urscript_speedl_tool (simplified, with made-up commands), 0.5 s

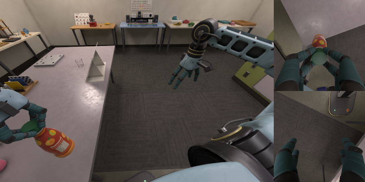R 234 310 386, 0 100 0, -90 0 -43, 112, tips 19 -66 131, 19 66 131, -19 66 131, -19 -66 131. L -308 278 128, 0 100 -1, 28 1 96, 16, tips 18 16 130, 19 -16 130, -19 -13 129, -19 12 130. Base. Camera 1425, 0 71 71, 100 0 0

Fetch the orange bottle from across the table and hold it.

right: speedl(in_tool([-0.001, -0.001, 0.001, 0.00, 0.00, 0.00]), a=5)
right: rq_move(0)
right: set_thumb([0.000, 0.000, 0.000])
right: set_index([0.000, 0.000, 0.000])
right: set_middle([0.000, 0.000, 0.000])
right: set_ring([0.000, 0.000, 0.000])
left: speedl(in_tool([0.000, 0.000, 0.000, 0.00, 0.00, 0.00]), a=5)
left: rq_move(254)
left: set_thumb([0.002, -0.001, -0.002])
left: set_index([0.000, 0.000, 0.000])
left: set_middle([0.000, 0.000, 0.000])
left: set_ring([0.000, 0.000, 0.000])
set_base([-0.006, 0.002, -0.006])
